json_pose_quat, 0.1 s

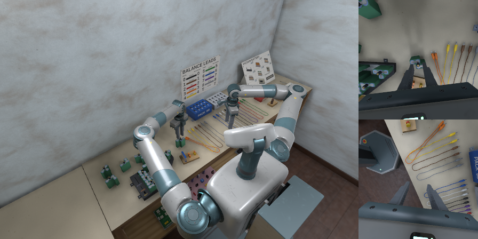R 451 -396 188, 0 0 -100, 87 -50 0, 60. L 634 -121 105, 0 0 -100, 19 -98 0, 30. Base. Camera -139 413 1093, 61 -43 -66, -60 -80 -5
{"right": {"position": [0.451, -0.396, 0.188], "rotation": [0.001, 0.866, 0.499, 0.001], "gripper": 0.060}, "left": {"position": [0.634, -0.121, 0.105], "rotation": [0.000, -0.995, -0.096, 0.000], "gripper": 0.030}, "base": [0.000, 0.000, 0.000]}

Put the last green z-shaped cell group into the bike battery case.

{"right": {"position": [0.451, -0.395, 0.188], "rotation": [0.001, 0.866, 0.499, 0.000]}, "left": {"position": [0.634, -0.120, 0.083]}}
